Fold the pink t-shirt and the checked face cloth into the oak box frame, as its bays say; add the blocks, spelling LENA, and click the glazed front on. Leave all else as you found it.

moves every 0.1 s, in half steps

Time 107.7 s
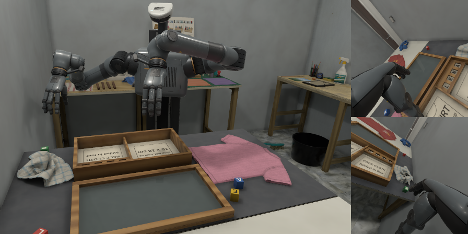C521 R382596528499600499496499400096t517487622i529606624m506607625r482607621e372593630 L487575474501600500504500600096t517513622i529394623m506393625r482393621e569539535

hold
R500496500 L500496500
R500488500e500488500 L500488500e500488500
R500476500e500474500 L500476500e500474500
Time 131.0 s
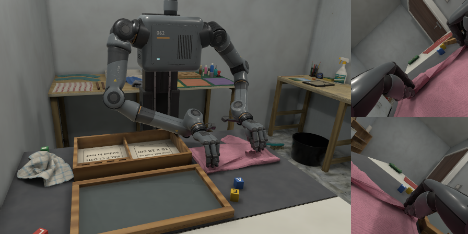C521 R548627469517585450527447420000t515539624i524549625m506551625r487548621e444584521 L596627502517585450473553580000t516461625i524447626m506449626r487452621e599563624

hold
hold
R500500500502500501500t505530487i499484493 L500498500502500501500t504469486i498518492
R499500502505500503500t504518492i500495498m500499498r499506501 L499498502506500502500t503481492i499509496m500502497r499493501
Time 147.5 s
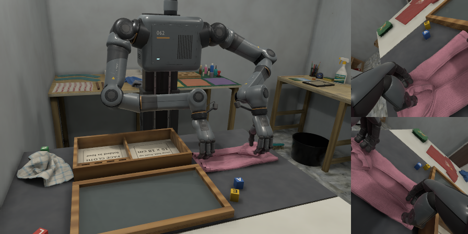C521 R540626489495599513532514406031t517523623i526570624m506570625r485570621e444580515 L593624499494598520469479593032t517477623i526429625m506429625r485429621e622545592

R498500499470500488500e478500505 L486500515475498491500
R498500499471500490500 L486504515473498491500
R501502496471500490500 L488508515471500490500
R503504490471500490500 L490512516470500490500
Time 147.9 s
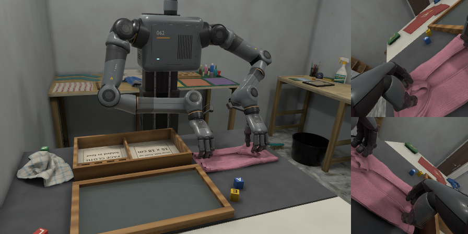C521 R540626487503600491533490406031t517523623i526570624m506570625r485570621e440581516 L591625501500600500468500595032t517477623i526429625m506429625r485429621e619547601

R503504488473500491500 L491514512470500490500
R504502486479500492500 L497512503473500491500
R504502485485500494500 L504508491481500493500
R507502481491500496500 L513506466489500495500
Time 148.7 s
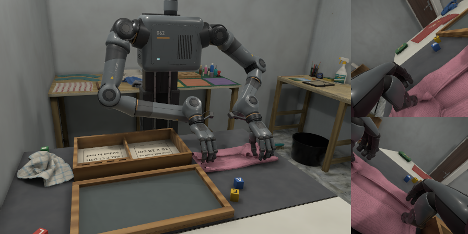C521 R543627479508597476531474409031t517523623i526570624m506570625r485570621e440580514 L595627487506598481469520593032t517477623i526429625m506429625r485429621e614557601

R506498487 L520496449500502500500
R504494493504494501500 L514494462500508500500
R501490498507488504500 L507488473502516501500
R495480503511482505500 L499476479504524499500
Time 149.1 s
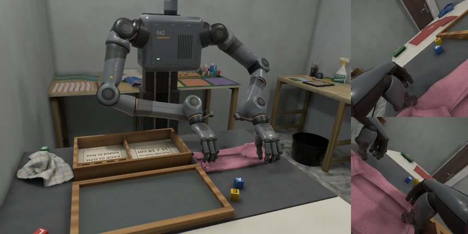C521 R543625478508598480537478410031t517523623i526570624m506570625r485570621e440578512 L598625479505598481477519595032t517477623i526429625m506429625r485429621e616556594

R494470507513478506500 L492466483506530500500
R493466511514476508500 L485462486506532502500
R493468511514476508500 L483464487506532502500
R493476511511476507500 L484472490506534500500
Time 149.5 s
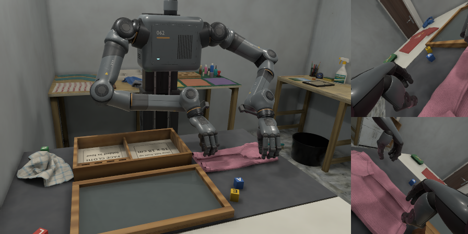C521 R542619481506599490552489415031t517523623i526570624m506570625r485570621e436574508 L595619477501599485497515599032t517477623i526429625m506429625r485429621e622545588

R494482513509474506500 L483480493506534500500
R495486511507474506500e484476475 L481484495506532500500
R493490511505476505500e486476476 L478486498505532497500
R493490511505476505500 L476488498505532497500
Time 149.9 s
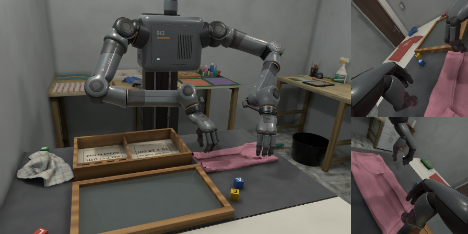C521 R540616484502600496569496428031t517523623i526570624m506570625r485570621e432570503 L591615476499599490525510596032t517477623i526429625m506429625r485429621e625535582

R494490513505474505500 L473488499507532498500
R495492511505474505500 L473488501507532498500
R495494511507476506500 L473490501505532497500
R495494511505476505500 L471492501505532497500
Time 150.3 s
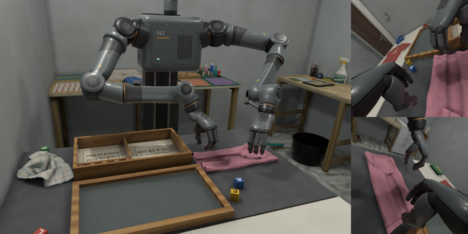C521 R539614486498600500581502442031t517523623i526570624m506570625r485570621e430565499 L585613476499600494547506588032t517477623i526429625m506429625r485429621e626525574

R494494513505476505500 L470494503507532498500e496452453
R495494511505476505500 L468496502507532498500
R496496509505474505500 L469496500505532497500
R496498509505474505500 L467498502505532497500
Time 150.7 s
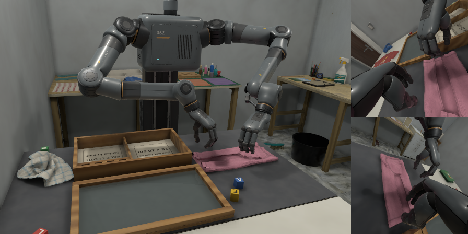C521 R538613489493600502591507459031t517523623i526570624m506570625r485570621e429560495 L578612476500600498567501574032t517477623i526429625m506429625r485429621e625517565

R495498511505474505500 L465498499504532499500
R495498511503474505500 L463500499504534499500
R496502509502472507500 L463500499502534501500
R497502510502470507500 L461500498500534500500
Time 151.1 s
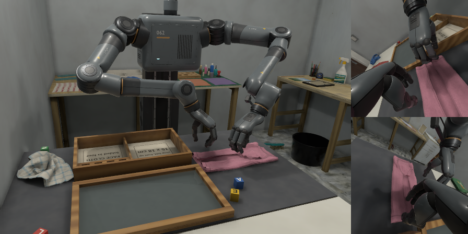C521 R537613491488599502597512479031t517523623i526570624m506570625r485570621e429555492 L571612476500600500583500556032t517477623i526429625m506429625r485429621e623518558

R498502508500472506500 L459502498500532500500
R498504508500474506500 L460504496500530500500e487512472
R496504507501476504500 L464504497500526500500e485510469
R497502505501482504500 L472502497500520500500
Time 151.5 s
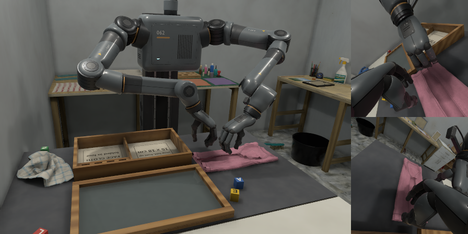C521 R536614493484599500599516497031t517523623i526570624m506570625r485570621e431551488 L563613476500600500593500537032t517477623i526429625m506429625r485429621e620521552

R497502503501488502500 L480502499500514500500
R499500502 L490500499500508500500
R499502502499498502500
hold
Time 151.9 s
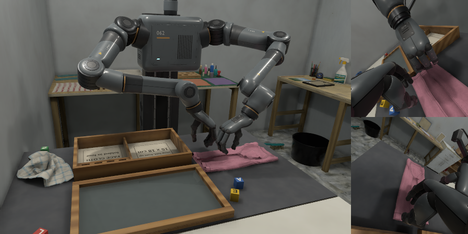C521 R536614493482598499598518502031t517523623i526570624m506570625r485570621e432550488 L561613475500600500595500532032t517477623i526429625m506429625r485429621e619523550

R500500500500500500500
Rt500498500i500503500m500502500r500502500 L498502499t500502501i500499500m500498500r500498500
R500500500501498498500 L492502498
R502502499501496496500i500502500m500502500 L484504498t500501500
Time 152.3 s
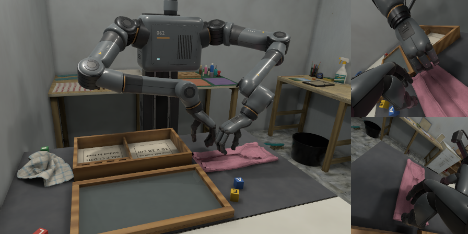C521 R536614493483599499599517503034t517522623i526572624m506572625r485572621e432550488 L560613475500600500595500532035t516479624i526428625m506428625r485427621e619523549

R502504499501494496500 L474508495
R501506498502492494500 L469512494
R501510498500488492500 L467514493
R501514496500488492500 L467516491
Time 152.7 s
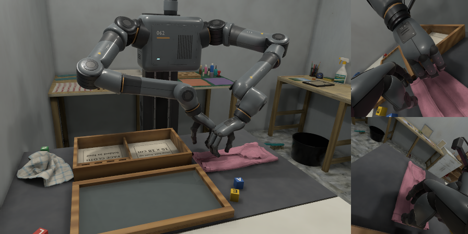C521 R537616493488599499599512510035t517521623i526573624m506572625r485572621e431550488 L553616474500600500595500532035t517479624i526428625m506427625r485427621e616525546

R501516498500488492500 L469520492
R501520498503488490500 L474524495
R500522500502488492500 L480526497
R500522500502488492500 L485526496e487512486
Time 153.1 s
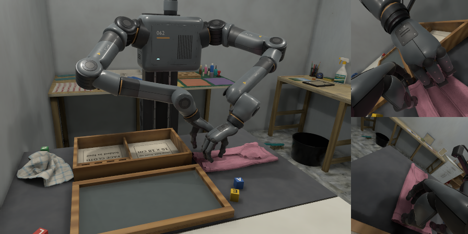C521 R537621492494600499598506519035t517521623i526573624m506572625r485572621e430551488 L548621472500600500595500532035t517479624i526428625m506427625r485427621e613528542

R500524500500490492500 L490526497e489512489
R498528499500494494500 L492528498e490514491
R498530501501496496500 L496530499
R498530501501498496500 L496528499
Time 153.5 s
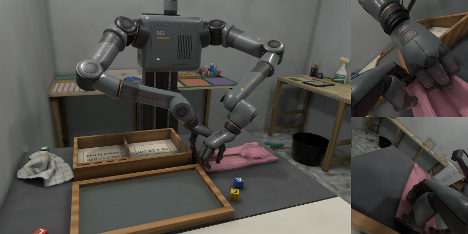C521 R537627492499600500597501524035t517521623i526573624m506572625r485572621e430552489 L546627472500600500595500532035t517479624i526428625m506427625r485427621e611531540

R498524499 L500524500
R498518499501500498500 L499518502
L500508500
hold
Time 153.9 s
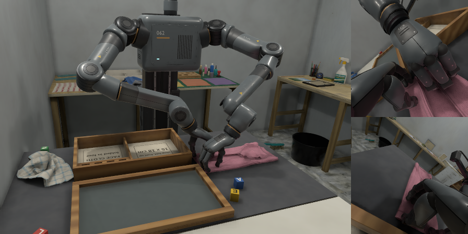C521 R537629492500600500597500524035t517521623i526572624m506572624r485572621e430554490 L546630472500600500595500532035t517479624i526428625m506427625r485427621e610534540

hold
hold
R500506500t500500501r500501499 L500504500
L500508500
Ri500501501 Li500500499
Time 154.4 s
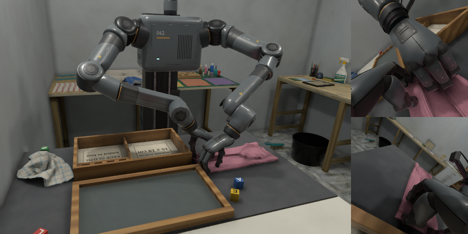C521 R537629492500600500597500524035t517521624i526572624m506572624r485573620e430554490 L546631472500600500595500532035t517479624i526428625m506428625r485427621e609534540

Rm500501501
R498506499
hold
Rm500501500r500499501
R500506500t500506500i499494500m500495500r500496501 Lt500495500i500503500m500505500r500505500
R502506501 L504504501
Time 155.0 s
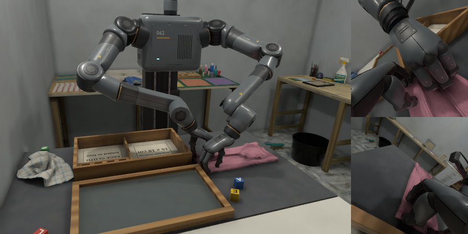C521 R537629492500600500597500524031t517523624i526570625m506570625r485571621e430554490 L546631472500600500595500532032t516477624i526429624m506430625r485429621e609535540

R504506501t500507500i499493500m500495500r500495500 L506504502i500503500m500505500r500505500
R504506501t500506499i499492499m500494499r501494500 L506504502t500495500i500503500m500505500r500505500
R504506501t500506499i499492499r501494500 L506504502i500503500m500505500r500505500
R504506501t500506499i499493499m500495500r501494500 L508504502t500496500i500503500m500505500r500505500
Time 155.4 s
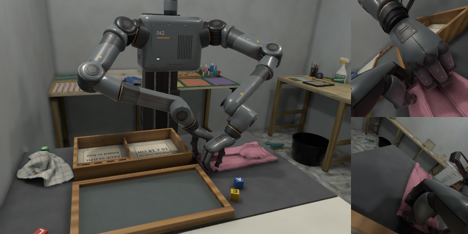C521 R538629492500600500597500524018t516528624i525562625m506564624r486565621e431554490 L547631472500600500595500532022t517473624i525432624m506436625r486435621e610534540

R504506501i499494500m500496501r501494500e505496495 Lt500496500i500503500m500505500r500505500
R504506501t501504500i500495500m500496500r501494500e505496495 L506504502t500495500i500504500m500505500r500505500
Rt501505500i499494500m500495500r501494500e504500499 L508504502t500495500m500505500r500505500
R502506501i499493500m500495500r501494499 L508504502t500495500i500504500m500505500r500505500
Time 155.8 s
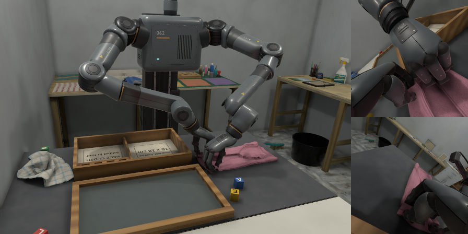C521 R539629493500600500597500524011t516530624i524557625m506559625r486558621e432554490 L548631473500600500595500532013t517468624i525435624m506441625r486441621e610534541

R504506501t501506500i499493500m500495500r501494499 L506506502t500495500i500504500m500505500r500505500
R504506501i499492499m500495500r501494500 L506506502t500495500m500506500r500505500
R504506501t501502499i499493498m500494500 L508504502t500494499i500504500m500506499r500505500
R504508501m500494500r500495500 L508506502t500493499i500504500m500506499r500505500
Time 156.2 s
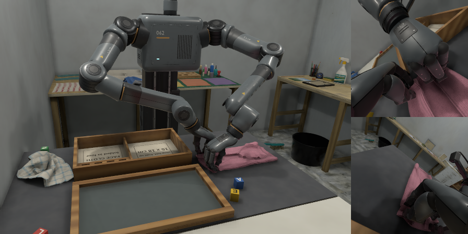C521 R540629493500600500597500524006t516530625i524551625m506554625r487552621e432554490 L549631473500600500595500532006t517465624i525438625m506445625r487447621e611534541

R504508501m500494500r500496500 L508506502t500493499i500505500m500507499r500505500
R502506501t501511498m500499499 Lt500498499i499505500m500502499r500504500
Rt502522494i499492497m500497497 Li499506500
Rt503531490i499486494m500494496 Lt500498499i499507499
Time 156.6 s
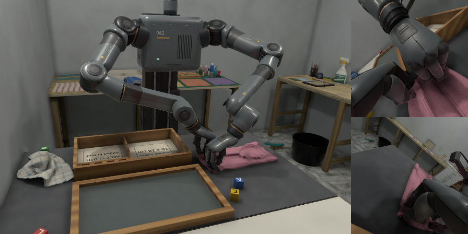C521 R540629493500600500597500524002t516532624i524549625m506551624r487548621e433554490 L549631473500600500595500532004t517465624i524442626m506446625r487452621e611534542

Rt504531488i499484493m500492496 Li499508499
Rt505530488 Lt501493498i500505498m500503499
Rt505530488i499483492m500491496 L504506501t502482494i499510496m500506497
Lt503472489i499515493m500509496
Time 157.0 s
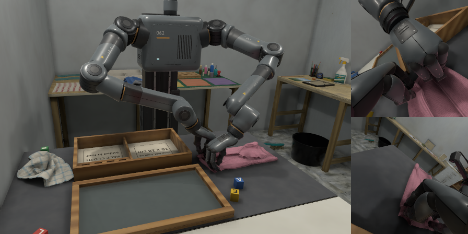C521 R540629493500600500597500524000t515534624i524550625m506551625r487548621e433554490 L549631473500600500595500532002t516464624i524445625m506446625r487452621e611534542

R500502500 L504502501500500500500t504470487i499517492m500510495
R502498501t505530488 L506496502
R506490502 L508488502499500502500i499516493
R507480504499500502500 L508478502499500504500
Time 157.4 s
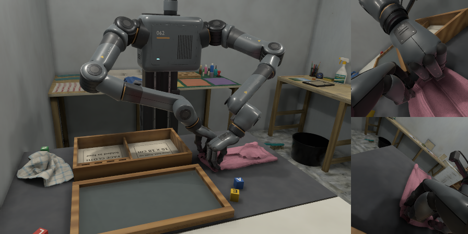C521 R541628493500600500597500524000t515535624i524550625m506551625r487548621e433554489 L551629474499600500595501532001t516463624i524445625m506446625r487452621e612534543

R509474504 L510474503499500504500
R511470505499500502500 L511470505499500504500e513480512
R513470506 L513470506498500506500
R513470506499498502500 L515470504498500506500
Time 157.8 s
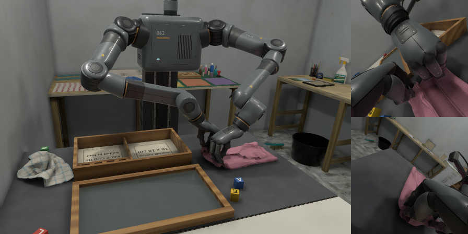C521 R543621494499600499597502524000t515535624i524550625m506551625r487548621e434552488 L553623474495600498595505532001t516463624i524445625m506446625r487452621e615530546

R515472506 L515472506498500506500
R517472507501500502500 L517472505499500504500
R517474507 L517474507499500504500
R515476506499500502500 L517478507499500504500
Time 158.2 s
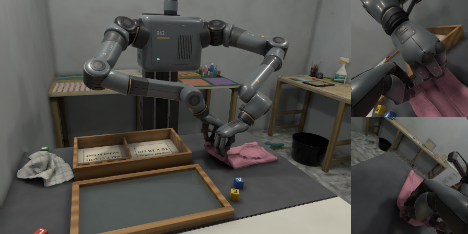C521 R547616496497600500597503524000t515535624i524550625m506551625r487548621e437550486 L556617476492600497594509532001t516463624i524445625m506446625r487452621e618528550

R513480506 L515482506499500504500
R511486505 L512488503
R507494504 L506494502499500502500
R502498501 L502498501
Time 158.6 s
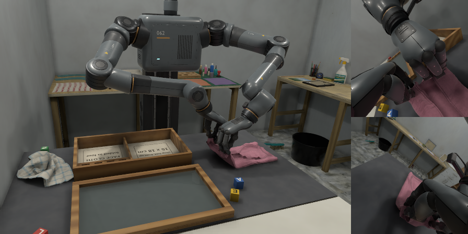C521 R549613497497600499597503524000t515535624i524550625m506551625r487548621e440550485 L558615476490599497594510532001t516463624i524445625m506446625r487452621e620528553

hold
hold
hold
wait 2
R505496503 L506494502499500502500
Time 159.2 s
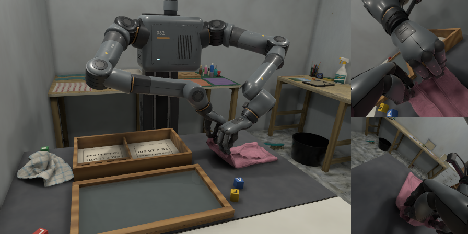C521 R549613496497600499597503524000t515535624i524550625m506551625r487548621e440550485 L558615476490599497594510532001t516463624i524445625m506446625r487452621e620528553

R513488506499502502500 L514488504499500504500
R522482510499502504500 L523482506497500505500
R529478514499500504500 L533480509496500507500
R535476515499500504500 L539476510498500508500e512490526
